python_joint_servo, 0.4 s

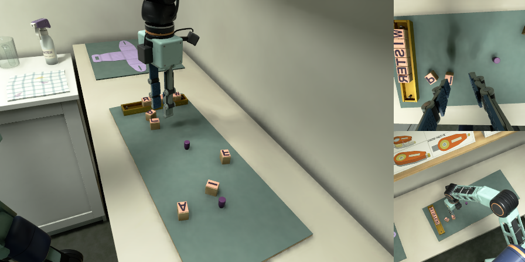R joints -17 36 25 102 -20 46 18, 432 287 96, 0 0 -100, 55 -84 0, 42. Torso joints 386. Base. Camera 432 -331 476, 12 79 -60, 99 -12 5
arm.servo_j([-0.289, 0.624, 0.436, 1.788, -0.349, 0.811, 0.316])
arm.gripper.move(0.042)
torso.move(0.386)
base.move(0.000, 0.000, 0.000)

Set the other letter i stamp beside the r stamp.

arm.servo_j([0.011, 0.612, 0.488, 1.829, -0.385, 0.799, -0.182])
